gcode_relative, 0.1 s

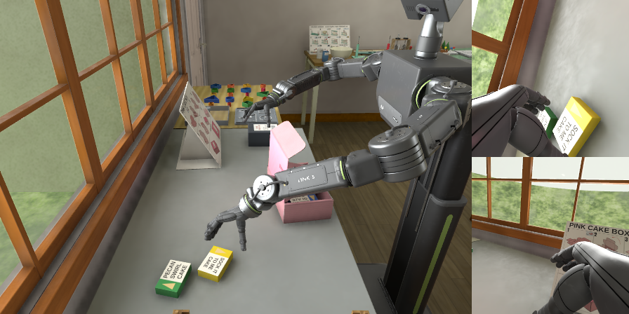R 556 -198 196, 20 64 -74, 95 6 31, 81, tips 13 -10 103, 17 89 104, 3 89 105, -11 91 103, -24 88 86. L 654 368 83, 18 35 -92, -89 45 0, 81, tips 13 11 103, 18 -89 104, 3 -90 105, -10 -90 102, -23 -86 87. Base. Camera 601 1036 706, 3 -88 -48, -100 -3 -2

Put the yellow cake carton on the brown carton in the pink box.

T1 G91 G1 X0.3 Y-0.5 Z-0.2
T2 G91 G1 X1.3 Y0.1 Z-0.2
